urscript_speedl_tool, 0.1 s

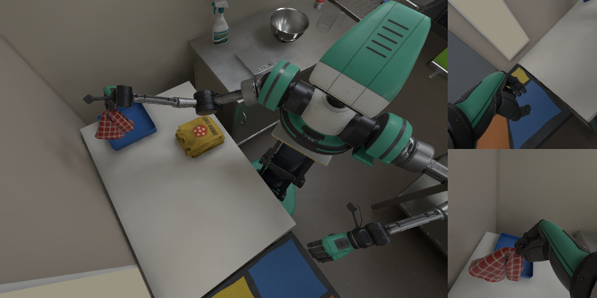R -433 761 549, -38 92 -7, -41 -10 91, 0, tips 15 39 125, 26 49 125, 4 50 126, -13 47 121, -27 49 109. L 400 907 30, -24 97 -8, 92 25 29, 29, tips 15 -25 124, 21 -68 126, 4 -69 125, -13 -69 122, -27 -70 109. Base. Camera 1916, 5 90 43, 100 -5 0

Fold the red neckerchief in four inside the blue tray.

speedl(in_tool([-0.010, 0.055, 0.007, -0.03, -0.02, -0.05]), a=5) # right
rq_move(255) # right
set_thumb([0.000, 0.000, 0.000]) # right
set_index([0.000, 0.000, 0.000]) # right
set_middle([0.000, 0.000, 0.000]) # right
set_ring([0.000, 0.000, 0.000]) # right
set_little([0.000, 0.000, 0.000]) # right
speedl(in_tool([0.000, 0.000, 0.000, 0.00, 0.00, 0.00]), a=5) # left
rq_move(178) # left
set_thumb([0.000, 0.000, 0.000]) # left
set_index([0.000, 0.000, 0.000]) # left
set_middle([0.000, 0.000, 0.000]) # left
set_ring([0.000, 0.000, 0.000]) # left
set_little([0.000, 0.000, 0.000]) # left
set_base([0.000, 0.000, 0.00])
